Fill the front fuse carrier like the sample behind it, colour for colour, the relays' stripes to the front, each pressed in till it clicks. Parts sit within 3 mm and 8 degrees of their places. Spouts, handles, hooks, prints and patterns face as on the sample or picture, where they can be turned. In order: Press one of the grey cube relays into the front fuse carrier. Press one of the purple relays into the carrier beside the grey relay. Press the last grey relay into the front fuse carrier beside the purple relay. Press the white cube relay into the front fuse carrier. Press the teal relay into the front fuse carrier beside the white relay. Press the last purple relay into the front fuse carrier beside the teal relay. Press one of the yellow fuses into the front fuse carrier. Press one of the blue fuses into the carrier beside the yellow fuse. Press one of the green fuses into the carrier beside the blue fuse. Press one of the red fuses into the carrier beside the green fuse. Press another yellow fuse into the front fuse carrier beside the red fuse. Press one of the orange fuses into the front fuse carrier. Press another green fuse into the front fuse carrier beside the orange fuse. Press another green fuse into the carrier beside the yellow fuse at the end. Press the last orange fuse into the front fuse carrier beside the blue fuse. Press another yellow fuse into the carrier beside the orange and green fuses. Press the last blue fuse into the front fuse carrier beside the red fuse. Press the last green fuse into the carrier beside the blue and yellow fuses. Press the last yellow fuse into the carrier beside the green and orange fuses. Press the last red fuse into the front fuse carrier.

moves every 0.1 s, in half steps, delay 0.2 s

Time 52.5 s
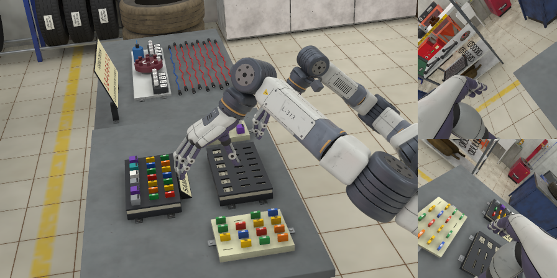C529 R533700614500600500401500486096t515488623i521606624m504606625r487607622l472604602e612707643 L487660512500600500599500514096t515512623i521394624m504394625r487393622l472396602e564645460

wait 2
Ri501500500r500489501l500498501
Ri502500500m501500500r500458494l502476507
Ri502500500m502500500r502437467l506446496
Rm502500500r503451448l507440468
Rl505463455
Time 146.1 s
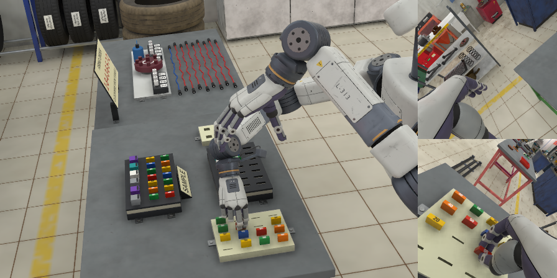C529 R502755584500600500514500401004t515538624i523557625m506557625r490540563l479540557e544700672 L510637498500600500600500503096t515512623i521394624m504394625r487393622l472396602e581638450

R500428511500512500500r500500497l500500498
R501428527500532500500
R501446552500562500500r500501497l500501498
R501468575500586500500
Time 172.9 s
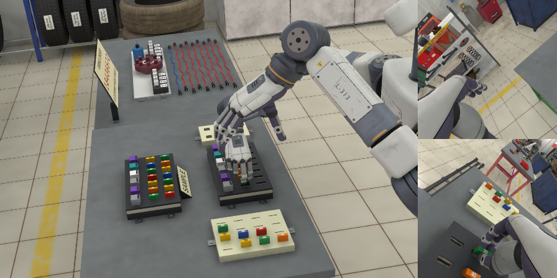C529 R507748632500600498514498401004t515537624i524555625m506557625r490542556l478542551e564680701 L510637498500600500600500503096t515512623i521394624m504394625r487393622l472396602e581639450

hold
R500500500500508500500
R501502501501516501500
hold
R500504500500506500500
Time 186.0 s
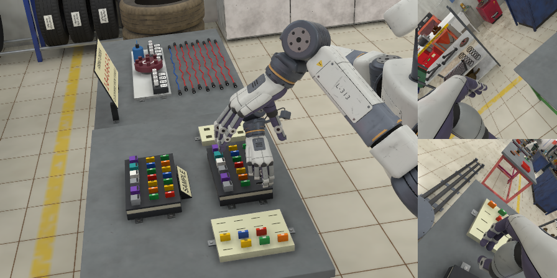C529 R525743607500600500513500401015t514532624i523562625m507562625r490541566l478540559e562678700 L510637498500600500600500503096t515512623i521394624m504394625r487393622l472396602e581639450

R520500361499498501500e415498409
R520500364e421498404
R519502374e431502402
R513504400500500500500
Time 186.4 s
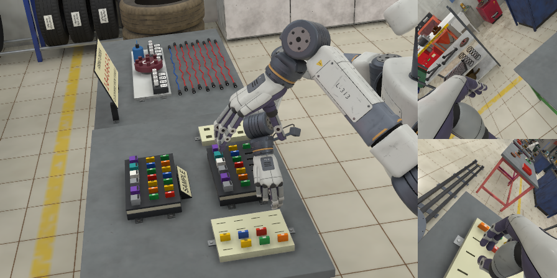C529 R529743580500600500514500401015t514532624i523562625m507562625r490541566l478540559e545678683 L510637497500600500600500503096t515512623i521394624m504394625r487393622l472396602e581638450

R510516434
R506534466
R503550489
R500552500
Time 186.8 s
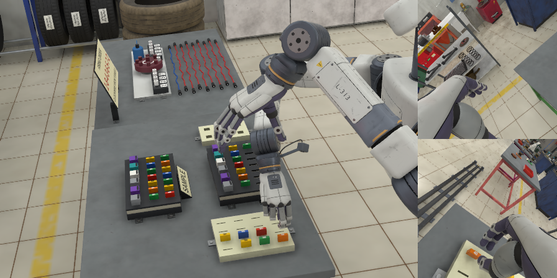C529 R530747568500600501514501401015t514532624i523562625m507562625r490541566l478540559e538680670 L510637497500600500600500503096t515512623i521394624m504394625r487393622l472396602e581638450

R499544501
R500528500
R500512500
hold
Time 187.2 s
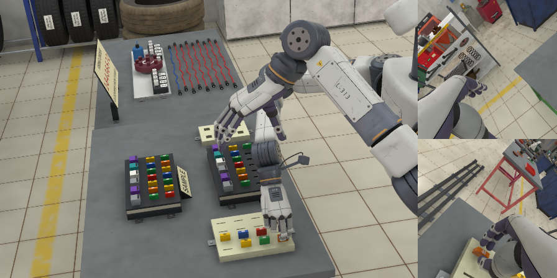C529 R530755568500600500514500401015t514532624i523562625m507562625r490541566l478540559e538685669 L510637498500600500600500503096t515512623i521394624m504394625r487393622l472396602e581638450

hold
hold
Rt501503500i500496500m500495500
hold
Rt501503501i500495500m499495500
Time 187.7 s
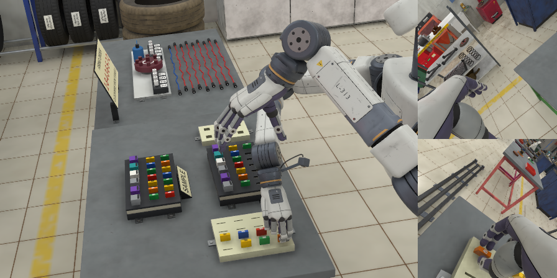C529 R530755568500600500514500401013t514533624i523561625m507561625r490541566l478540559e538686669 L510637498500600500600500503096t515512623i521394624m504394625r487393622l472396602e581638450

Rt500503501i500495500m499495500
Rt500504500i500495500m500495500
Rt500503499i500499499m500499499
R500502500t501509497i499497498m500498498r500500498l501500499
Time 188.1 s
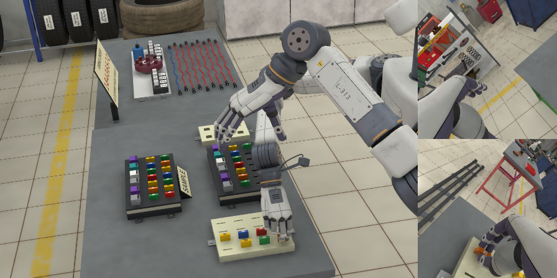C529 R530755568500600500514500401006t515535625i524556626m506555626r490541566l478540559e538685669 L510637498500600500600500503096t515512623i521394624m504394625r487393622l472396602e581638450

Rt502515494i499495497m499495496r500500497l501500497
R500498500t502516494i499493497m499493496
R500480500i499492498r500500497l501500498e497480503
R500458500t501514495r500500497l500500498
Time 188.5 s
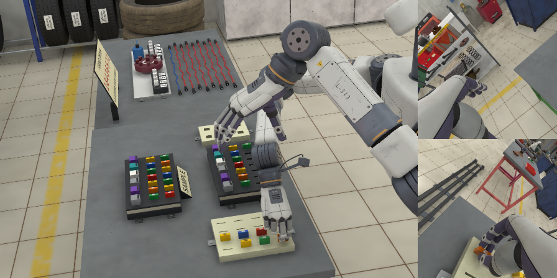C529 R530755568500600500514500401004t515537624i524557625m506556625r490541564l479540557e538686669 L510637498500600500600500503096t515512623i521394624m504394625r487393622l472396602e581638450

R500436506i498492497l500500498
R499428516r500500497l500500498
R493436547
R488456579r500500497l500501498
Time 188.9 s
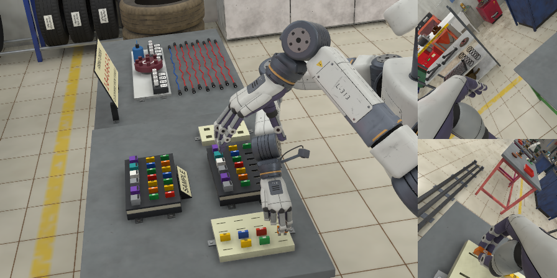C529 R530744569500600500514500401004t515537624i523556625m506556625r490541561l479540554e538679671 L510637497500600500600500503096t515512623i521394624m504394625r487393622l472396602e581638450

R483478610e558488589
R481492629e570492594
R478498637499500499500m500493497r499501498l500501498e580498592
R480500639e587500588
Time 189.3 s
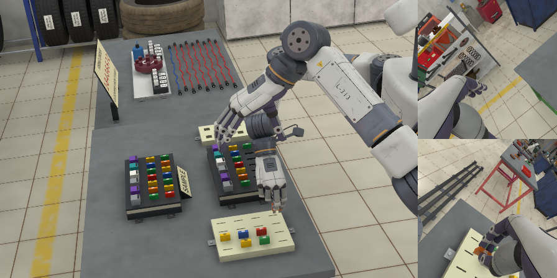C529 R527738592500600500514500401004t515537624i523556625m506556625r491541558l479541552e549676687 L510637498500600500600500503096t515512623i521394624m504394625r487393622l472396602e581638450

R478502637e585502574
R480502639500500500500r500502499e582496563
R480500636
R478500637
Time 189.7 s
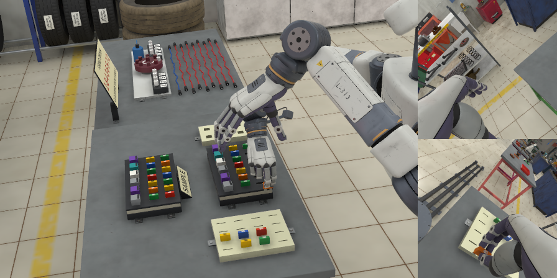C529 R523738615500600499514499401004t515537624i523556625m506556625r490542556l478541551e565676703 L510637498500600500600500503096t515512623i521394624m504394625r487393622l472396602e581638450

R480502639
R478500637
R480500639500500500500
R480500636e535492516
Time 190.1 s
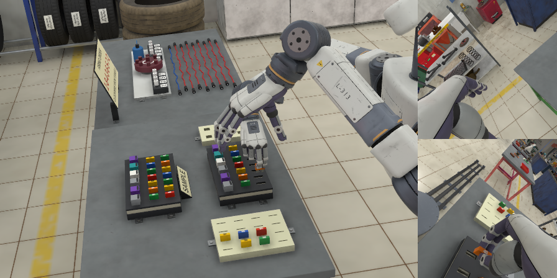C529 R519738643500600499514499401004t515537624i523556625m506556625r490543556l478541551e579676710 L510637498500600500600500503096t515512623i521394624m504394625r487393622l472396602e581638450

R480502636e528490511
R480502630
R483506607
R487514581501502499500
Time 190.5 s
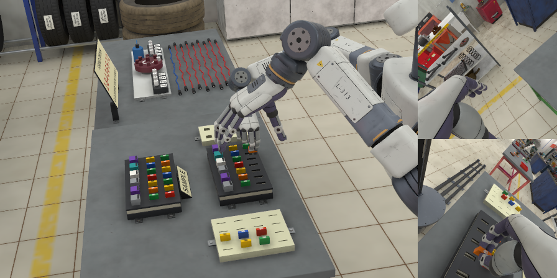C529 R515739669500600498514498401004t515537624i523556625m506556625r490543556l478541551e585675713 L510637498500600500600500503096t515512623i521394624m504394625r487393622l472396602e581638450

R493530544
R497542520
R499542504
R500532500
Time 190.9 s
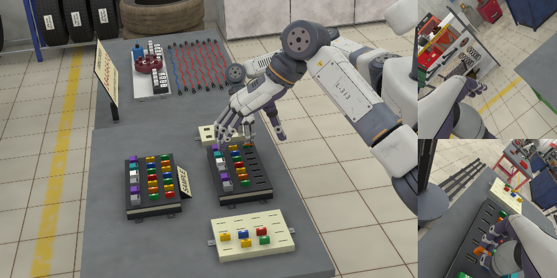C529 R514744680500600498513498401004t515537624i523556625m506556625r490543556l478541551e584676712 L510637498500600500600500503096t515512623i521394624m504394625r487393622l472396602e581638450

hold
R500506500
hold
hold
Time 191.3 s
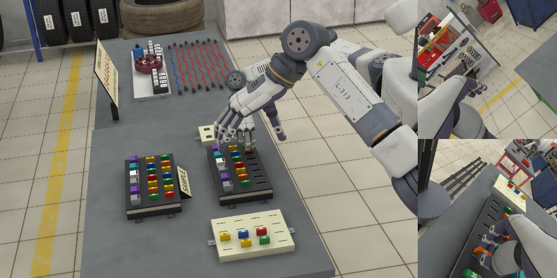C529 R513748680500600498513498401004t515537624i523556625m506556625r490543556l478541551e583677712 L510637498500600500600500503096t515512623i521394624m504394625r487393622l472396602e581638450

hold
R500500500499496501500
R500502500
R500504500500496500500
R500508500
R500510500
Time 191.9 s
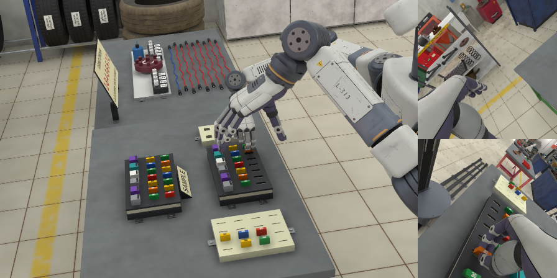C529 R513748680500600498515498401004t515537624i523556625m506556625r490543556l478541551e583678712 L510637498500600500600500503096t515512623i521394624m504394625r487393622l472396602e581638450

R500510500
R500508500
hold
hold
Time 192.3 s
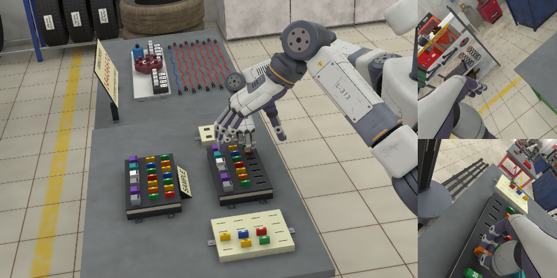C529 R513750680500600498515498401004t515537624i523556625m506556625r490543556l478541551e582678711 L510637497500600500600500503096t515512623i521394624m504394625r487393622l472396602e581638450

hold
R501514501t503523490i498487495m499488494r500500501l500500501
R501522501t505535481i496481491m499482490
R503530503t506537480i496480491m499481490
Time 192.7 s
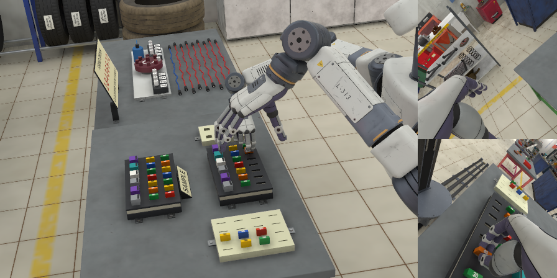C529 R513750680500600498515498401003t515538624i524556625m506556624r490543556l478541551e582678711 L510637497500600500600500503096t515512623i521394624m504394625r487393622l472396602e581638450

R501532504r500500499
R503530506t505537479l500500499
Rt506537479i495481491m499482490
hold
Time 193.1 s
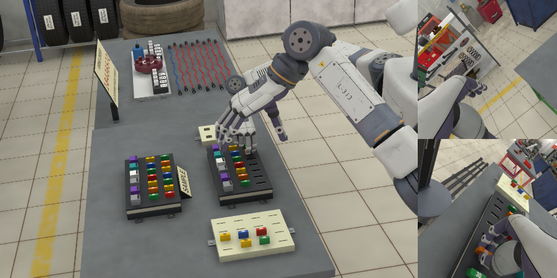C529 R514752680499600498515498401002t514538623i523556625m506555625r490543556l478541551e582679711 L511637497500600500600500503096t515512623i521394624m504394625r487393622l472396602e581638450

hold
Ri492483492
R504518504t502521492i494491497m499491496
R503512503t499500500i501500500m500499500
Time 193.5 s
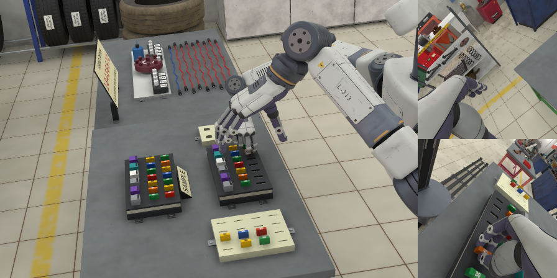C529 R513752680499600498515498401002t516538623i527555625m507555624r490543556l478541551e582679711 L510638497500600500600500503096t515512623i521394624m504394625r487393622l472396602e581638450

R500506500t501498500i502501500m500502500
R499502499t501496500i502503500m500504500
R499486499t501496500i500506500m500505500r500499502l500499501e501488501
R500468500t500496500i499506499m500505500r500497503l501498505
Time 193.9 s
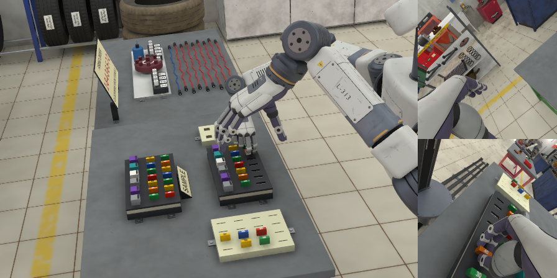C529 R513752680500600498515498401009t516534624i528558625m507559625r490543556l478541551e582679711 L510638498500600500600500503096t515512623i521394624m504394625r487393622l472396602e581639450

R500456497t499498501i497504500m500502501r500498506l501499504
R499456490i497501500m500501500r500499504l501498504
R493466467l501499504
R486482435r500500502l501500504
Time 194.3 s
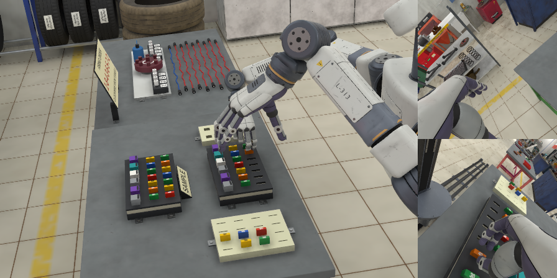C529 R513744679500600498515498401016t515531625i525563625m507562625r490540561l478539556e583677712 L510637498500600500600500503096t515512623i521394624m504394625r487393622l472396602e581639450

R478496401r500500502
R472500375r500500502e452504477
R471502363r500500502l500500501e438504469
R469500361r500500502e436502464
